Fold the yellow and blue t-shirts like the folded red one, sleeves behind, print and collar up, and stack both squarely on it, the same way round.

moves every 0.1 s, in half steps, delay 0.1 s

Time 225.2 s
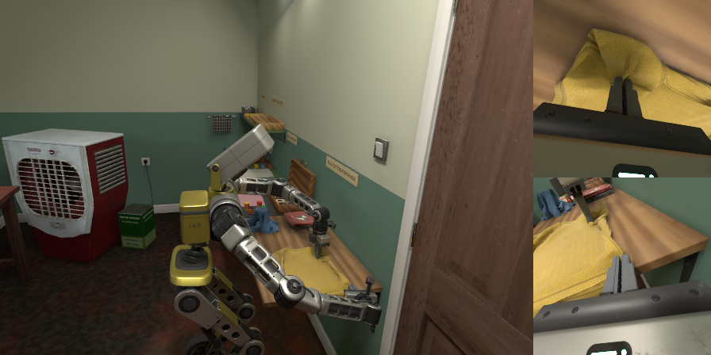C518 R589705522497526597600505502002e522669466 L564707579500600500537500407003e519641634

R505496498499502506500 L500498500500500504500
R506494497499502511500 L502492501499502506500
R507494495500502513500 L504486502498502508500
R505490494501504516500 L504482502498502508500
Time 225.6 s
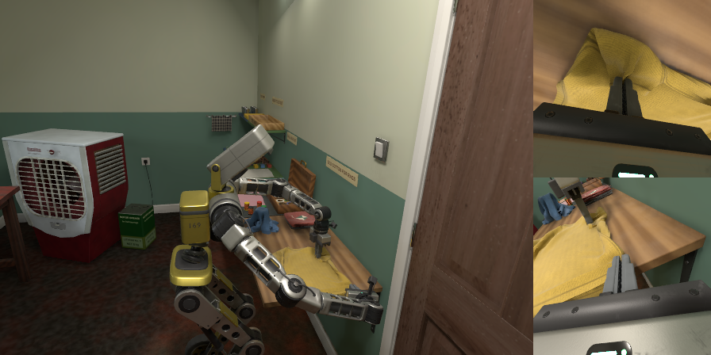C518 R590704521496526597599512501002e523668467 L565705579496600499536501407003e519641633

R505488494501504521500 L502480501497502510500
R504488493501504521500 L502478501499504511500
R503486495502502519500 L502478501498504512500
R499486493503500508500 L500476500496502512500
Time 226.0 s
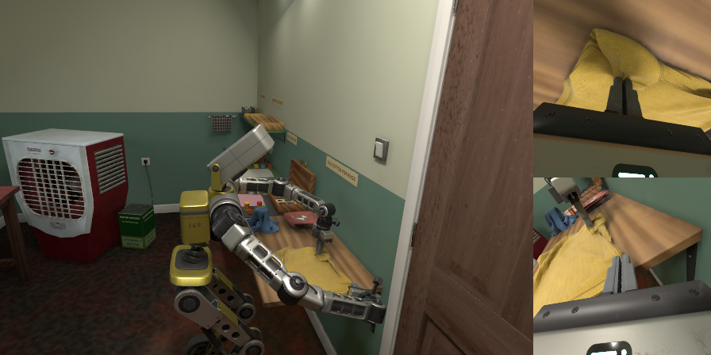C518 R591701520496525597597525498002e524667467 L565701579489599498534502406003e520640631

R497484494502496496500 L500476500496502512500
R490484493504494488500 L501474503497502514500
R488484494504492484500 L500472500497504514500
R483486494505492482500 L498472499497504514500
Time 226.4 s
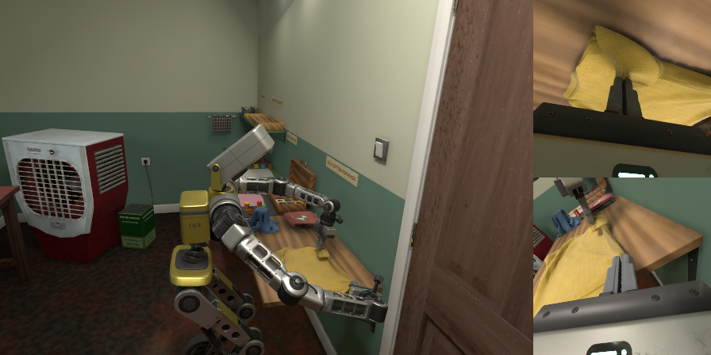C518 R589698519493523597598520502002e523666465 L565695580478597495532503405003e521638627

R480484494505490482500 L497474501497502514500
R480488494504490479500 L497476501496502512500
R482490495506492476500 L496476500497504510500
R482490495508492472500 L494476499498504508500
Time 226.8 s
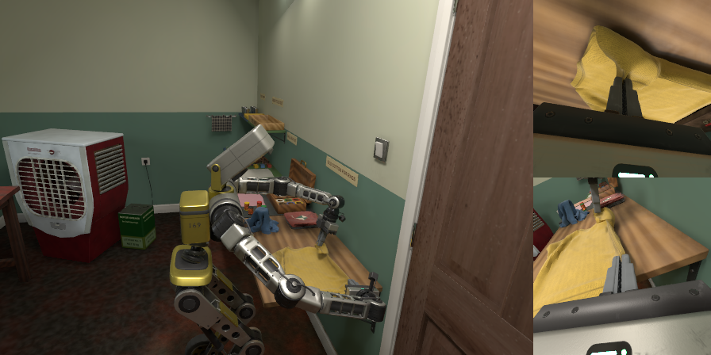C518 R586695518490521597599506509002e521666463 L565690580470595494530503405003e522636624

R482492495507490470500 L491478500499502506500
R481492497505490469500 L488480501497502505500
R481494497508490468500e487498486 L487482500497502505500
R482496495508490468500 L486486497498504504500
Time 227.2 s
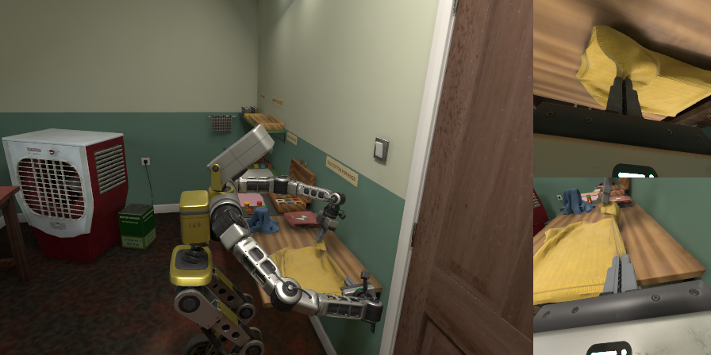C518 R581693517488518598597480516002e518667459 L562685580465593492528503404003e522634624

R482498495506490467500 L486494497
R481500497506492467500 L485502499501502498500
R483504498506492467500 L482510500501502494500
R484508496506492467500 L479516498500502491500
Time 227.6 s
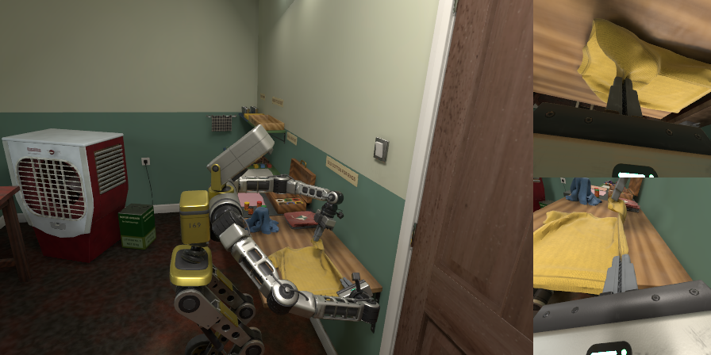C518 R577693516486517597588456520002e515668457 L559685579466594493526502403003e521634628

R484508496505492464500 L477522497500502491500
R484510496505492464500 L475524496502502492500
R484510496505490464500 L475526496502502492500
R484512496506490467500 L475526496500502491500
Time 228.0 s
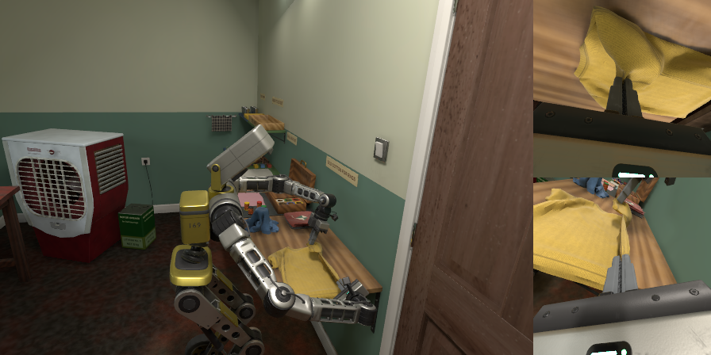C518 R575695515485517597574437523002e513669456 L554689578472596495525502403003e520636633

R486510497506492467500 L478524495500502491500
R486512497504492471500 L478522495502502492500
R486512497504494475500 L479524498503504490500
R487512500506494476500 L479524498501504489500
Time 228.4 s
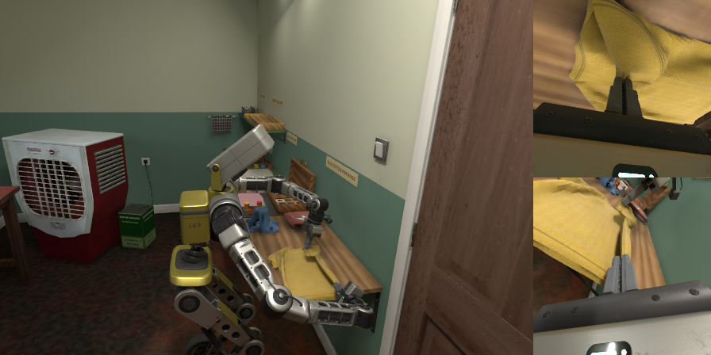C518 R571697514483518597556421524002e511670455 L549695577479598496524501403003e518638637

R488512498504494475500 L479522496501502489500
R488512498504492475500 L479524496501502489500
R488512498504492475500 L479524496501502489500
R488512501505494478500 L481522497503502490500
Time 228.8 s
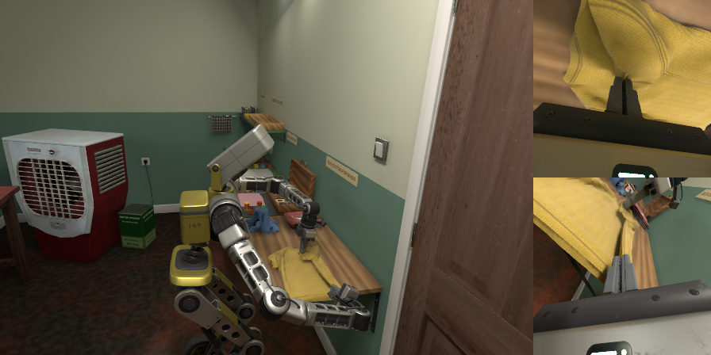C518 R568700514481517597539411524002e509672455 L544700577487599497522500402003e517640641

R491510500505496482500e488528514 L485520499502502492500
R494508499503496486500e487538525 L489514499501502494500
R494506499e490532524 L493510501
R496504498500498496500e495516513 L496504500501500498500
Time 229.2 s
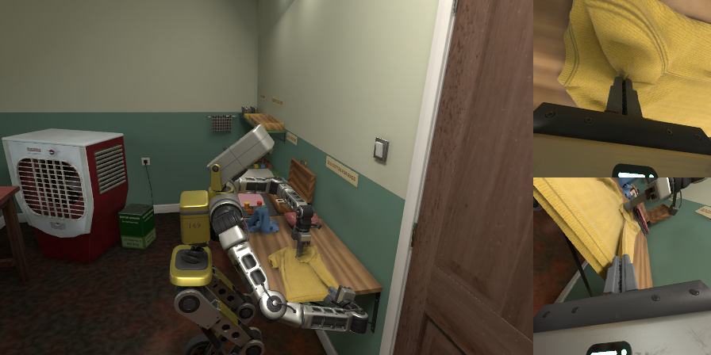C518 R567702514480517596526406522002e507677458 L542703576492600498520500402003e516642642

L498502499
R502500501
hold
hold
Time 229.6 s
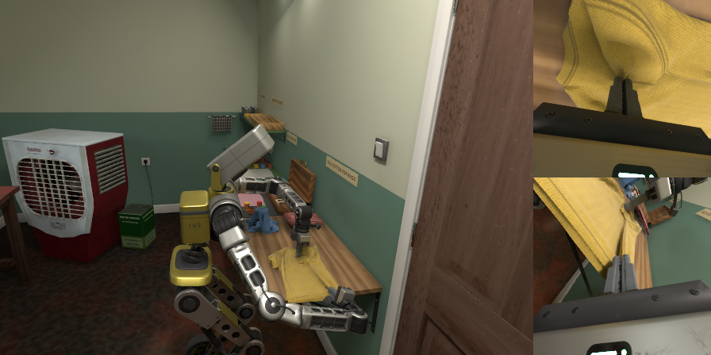C518 R566702514480518596525406522002e507679459 L541704576493600499521500402003e516642642

hold
R498500499 L496500498501496498500
L492500498501492498500
R496502498501502503500 L487500495502486496500
R494502499 L485502494501478494500
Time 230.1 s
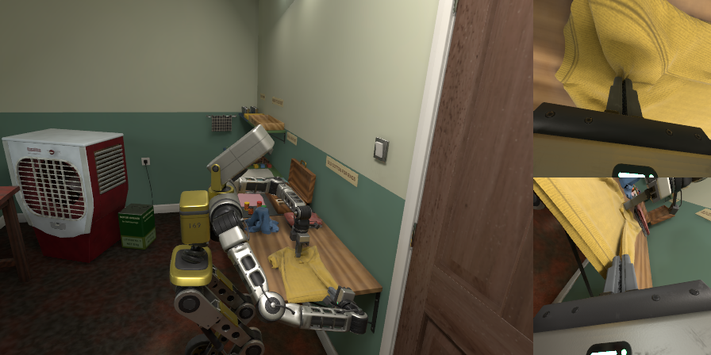C518 R566702514480517596526406522002e506679459 L540704576495600499527500404003e515642643

R494502499498500504500 L483504494501474494500
R495502497498500504500 L485504494503472495500
L488506496503476495500
R496502498 L492506498502482496500
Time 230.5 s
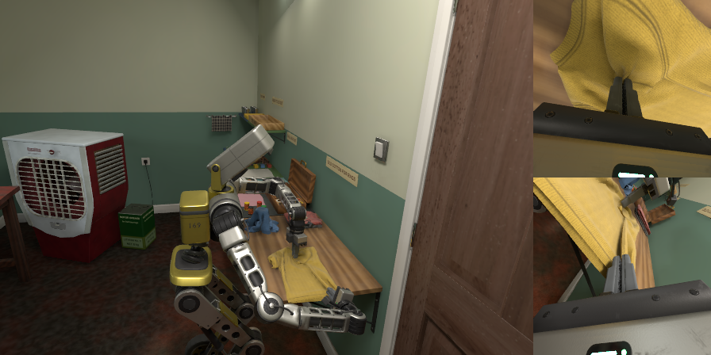C518 R565703513480517596528407523002e505679458 L537705574500600500544500410003e515643643

L496506500500488500500
L498504499500494500500
L500502500
hold
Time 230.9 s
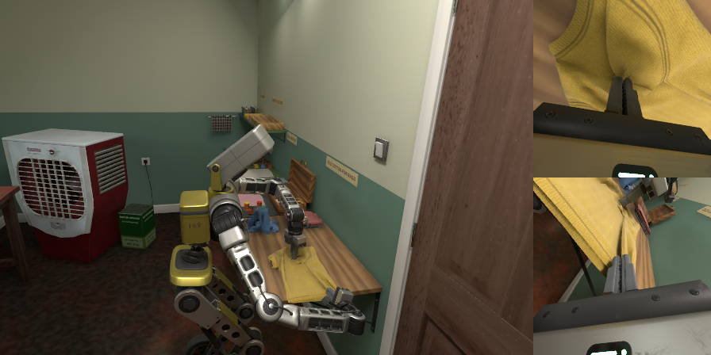C518 R565703513480517596528407523002e505679458 L536706574500600500549500413003e515643643

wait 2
R500498500500500500515 L500500500500500500514
R500496500500500500511 L500500500500500500521
R500496496
R502498492 L500500500500500500510
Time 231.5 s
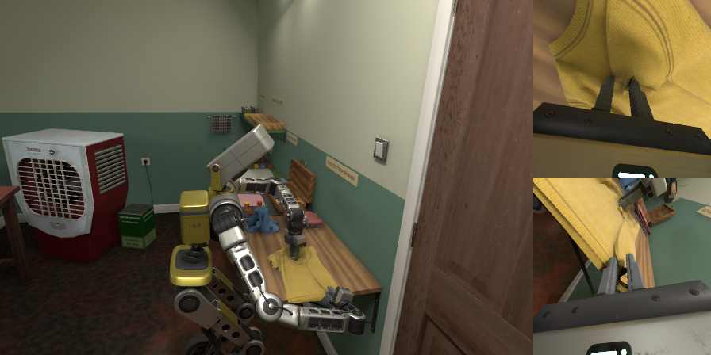C518 R565702513480517596528407523013e505679458 L536706574500600500549500413024e515643643

R505498482 L500498500
R506498471 L500496500
R508496463 L500486500
R509496462e511496506 L500474500
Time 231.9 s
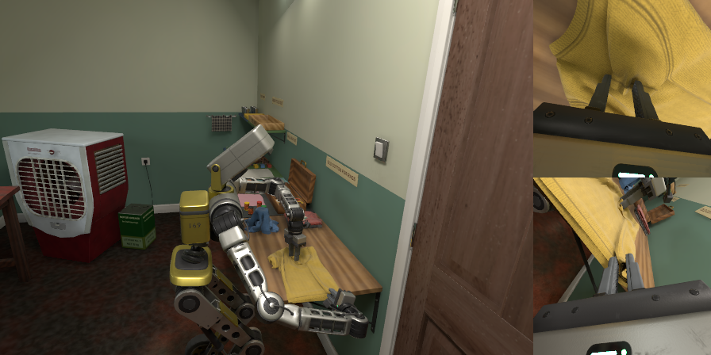C518 R566702508480517596528407523013e506677457 L536704574500600500549500413034e515643643

R501496467e503500506 L496460500
R497496476e497502501 L492452498
R496498487 L494466499
R498500495
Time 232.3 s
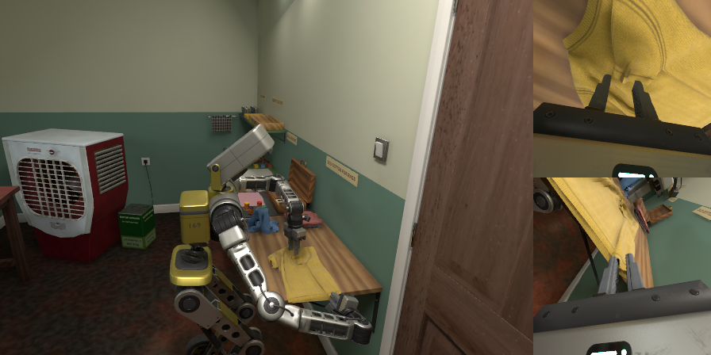C518 R566701502480517596528407523013e506678458 L535696574500600500549500413034e515638644

hold
hold
R491500495 L490496497501502498500
R480500490501500503505 L479492493502504496503
R467502485 L467488490501508494500
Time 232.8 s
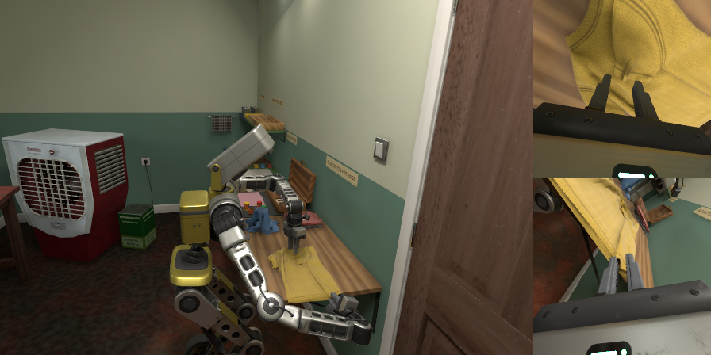C518 R565701502480517596528407523013e506678457 L534696574501600500549500413034e515638644

R457504482502502501505 L459486488502512492500
R445504480502502501500 L453486487504516488500
R437506479501500503505 L449490485505518487500
R433508481501500503500e435500473 L451494486505518487500
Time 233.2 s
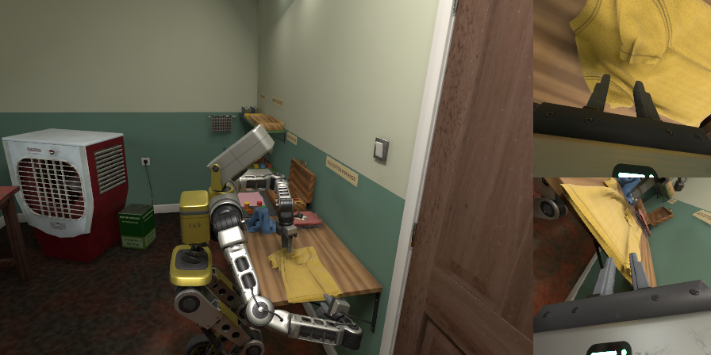C518 R556702498481516597530407521023e496678451 L526693572507600502541498409037e516636643

R434508484e434506484 L455498488506516489500
R434510488502502501500e433510490 L463504490506516489500
R436512494504502502500e435512496 L468514492504514488500
R442512499e440514503 L473526495504512488500
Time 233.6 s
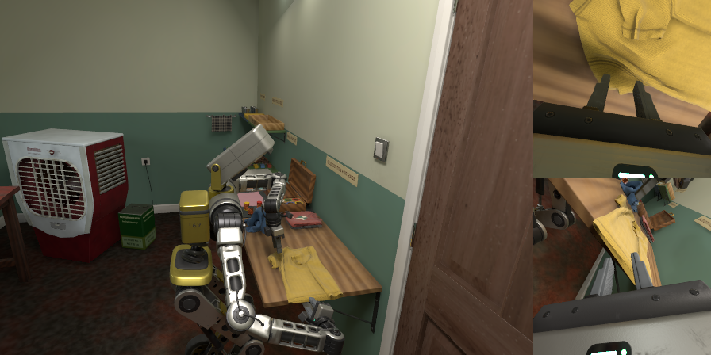C518 R540704494482515597531407520028e478679447 L515693569518598504528499404037e519635637

R449510503502500501503e449512507 L479532496505510491500
R461508505e461510507 L487530495504508493500
R475508505502500501500e475508505 L490522497
R487504503e487504504 L496512500501502498500
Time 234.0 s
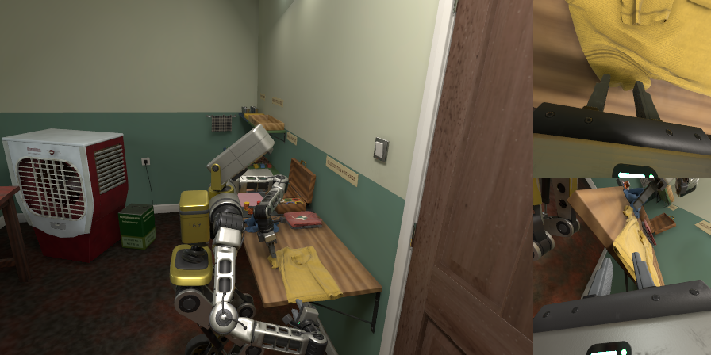C518 R530706495483514597532407519031e469682448 L511699568525597505521500402037e520638633

hold
R500500500500500500500
hold
hold
hold
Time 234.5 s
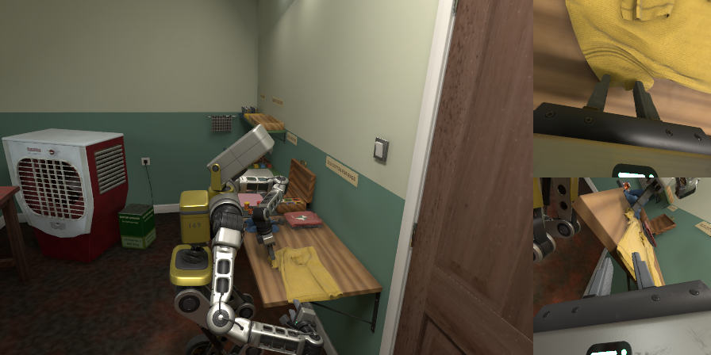C518 R529706495483514598532407518031e469682448 L511700568525597505521500402037e520638633

R498500504
R499500506501500498500 L500502500
R497502510 L500506500
R497502514501498498500 L498508499
R495502518504498497500e496514512 L498508499
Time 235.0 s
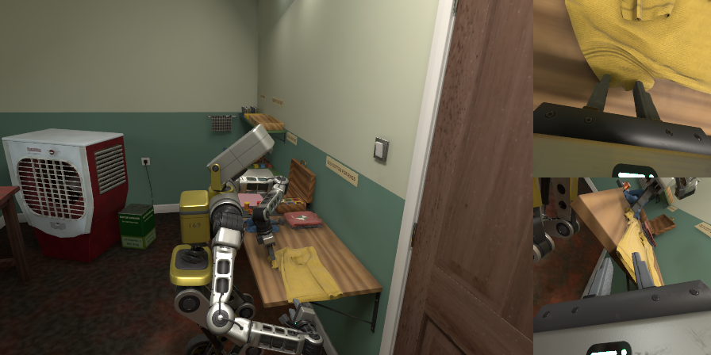C518 R529706496483513598531407518031e468682449 L511700568525597505521500402037e520638633

R497502519e494516515 L498510499
R494502520502498496500e494514515 L498510499
R494502520502498496500e495512513 L498510499
R495502518502500496500e495512513 L500510500
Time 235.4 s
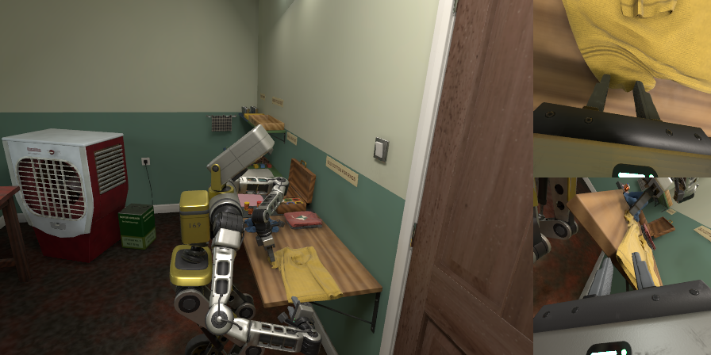C518 R528707500482512598529406517031e468685451 L511702568525597505521500402037e520639632

R496502516502500496500e496510512 L500508500
R499502511e498508508 L500506500
R499502506
R498500504
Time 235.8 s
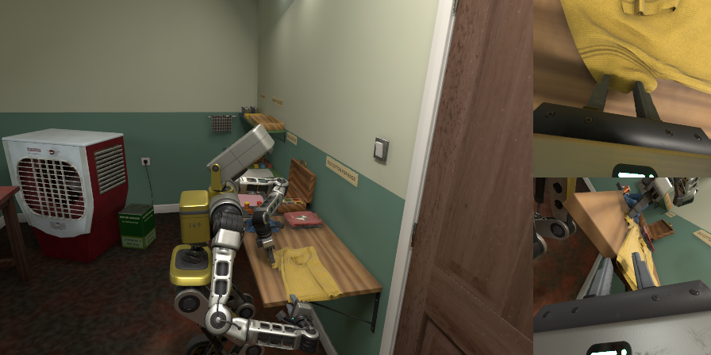C518 R527707504482511598527405516031e467687454 L511704568525597505521500402037e519640632

R499500502
hold
hold
hold
R500500500500498500487
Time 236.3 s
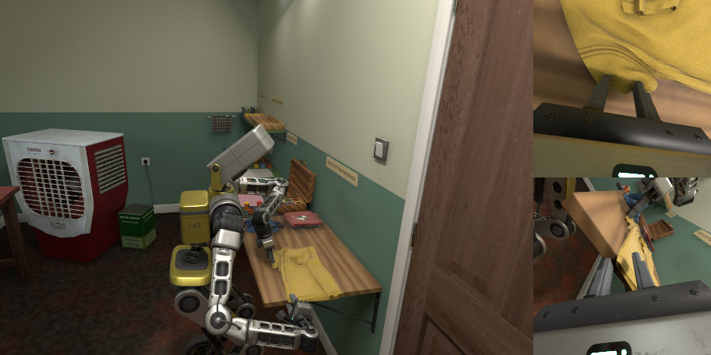C518 R527707504482511598527405516031e466687454 L511704567525597505521500402037e519640632

hold
hold
hold
R500500500500500500491
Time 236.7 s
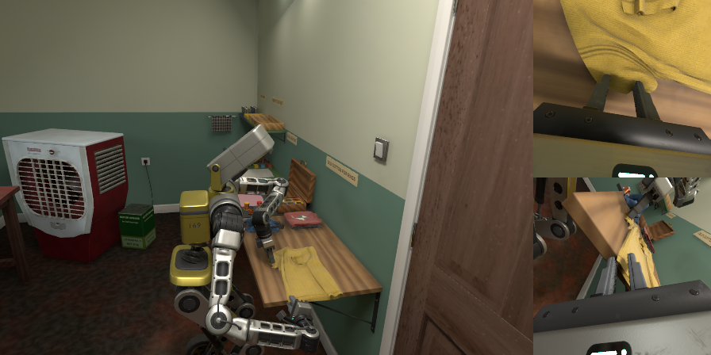C518 R527707504481511598527405516018e467687454 L511704568525597505521500402037e519640632

R500498500
R500498500500500500495
R500498500
R500498500
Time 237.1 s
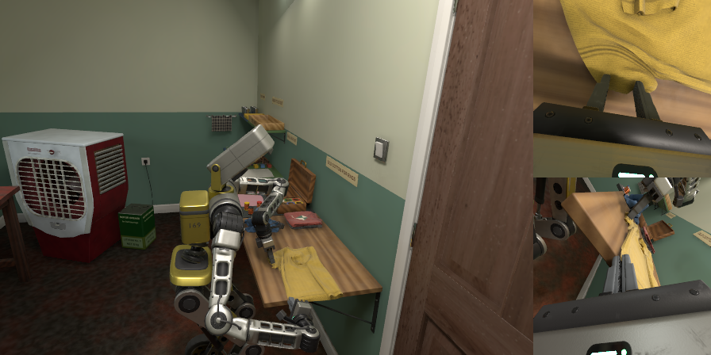C518 R527707504481511598527405516003e467687454 L511704568525597505521500402037e520640632

hold
hold
R500500500502500501490 L500502500
L498504499
L498508499
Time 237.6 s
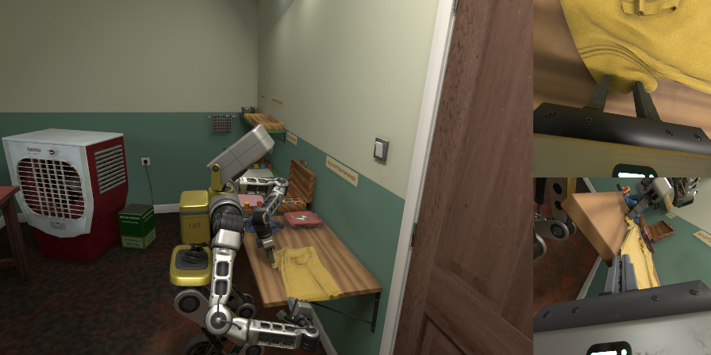C518 R527707504481510598527405515002e467687454 L511705568525597505521500402037e519641632

L500508500
hold
L503504499
hold
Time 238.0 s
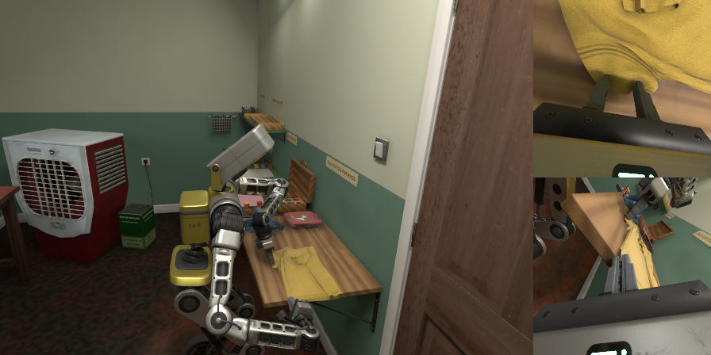C518 R527707504481510598527405515002e467687454 L510706567525597505521500402037e519641632

L500504500
L500504500
L502506501
L502506501500500500494
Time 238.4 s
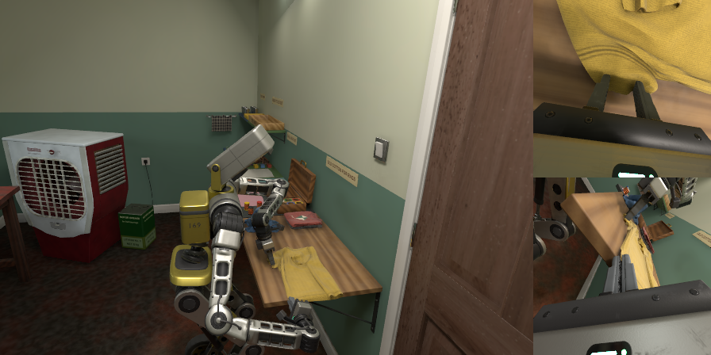C518 R527707504481510598527405515002e467687454 L511706567525597505521500402037e519641632

hold
hold
L501504503
L501504503500500500496
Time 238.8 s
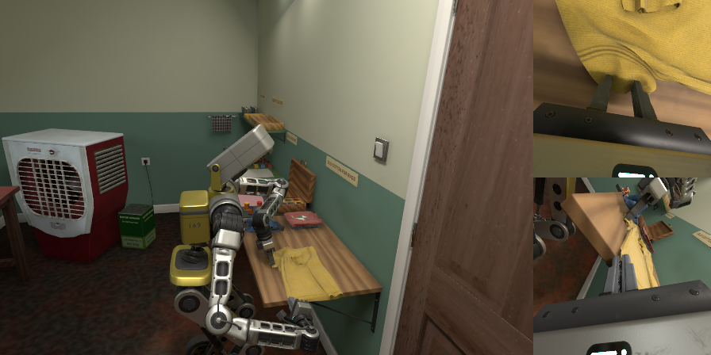C518 R527707504481510598527405515002e467687454 L511707567525597505521500402032e519642632

hold
L499506502500500500494
hold
L499504502502500501495
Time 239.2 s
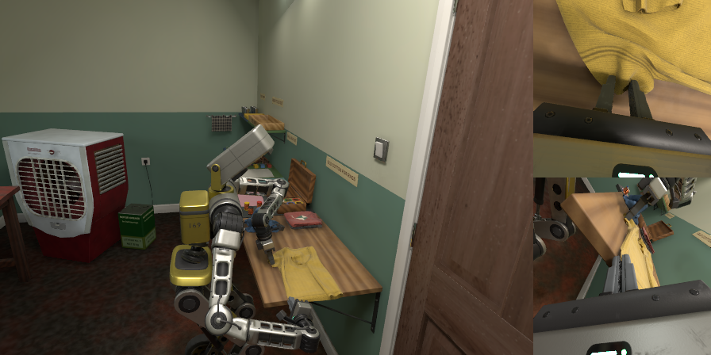C518 R527707504481510598527405515002e467687454 L511707568526597505521500402022e519642632

hold
L501506503499500502495
hold
L501504503500500500496
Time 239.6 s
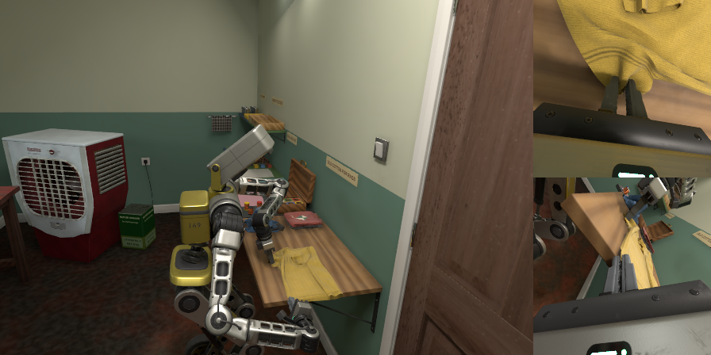C518 R527707504481510598527405515002e467687454 L511707568525597505521500402013e519642633

hold
L499506502500500500497
hold
L498504504
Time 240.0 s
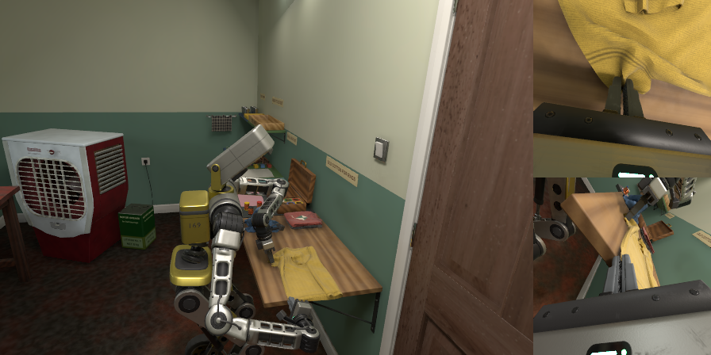C518 R527707504481510598527405515002e467687454 L511707568526597505521500402006e519642633

L500506504
hold
L498504504502500501490
hold
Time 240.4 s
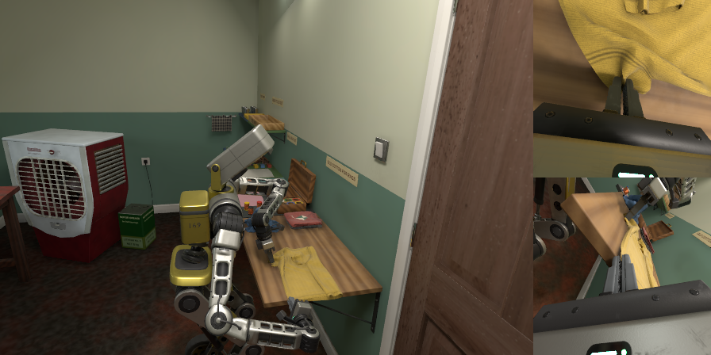C518 R527707504481510598527405515002e467687454 L511707568526597505520500402006e519641633

L499506502
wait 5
L499504502
hold
hold
R500498500499502502500 L499502502499500502500
R500496500497502505500 L498498504500500504500
R501492498496502512500 L498492504499500506500
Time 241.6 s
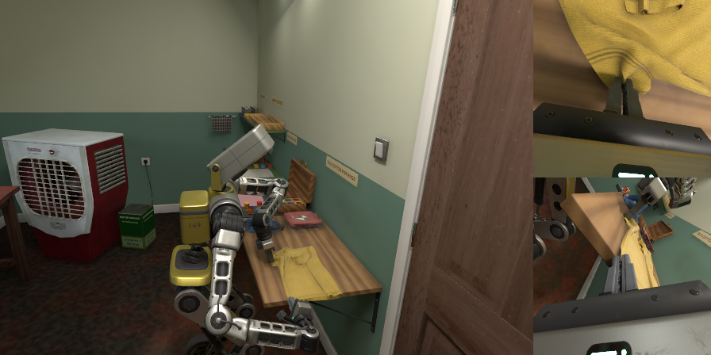C518 R527707504482511598528405516002e466687454 L511707568525597505521500402005e519641634

R503488499496502516500 L502486501499500506500
R503486499494502520500 L502480501498500508500
R503486499493502521500 L502478501498500508500
R504486500493504526500 L504480502499500511500
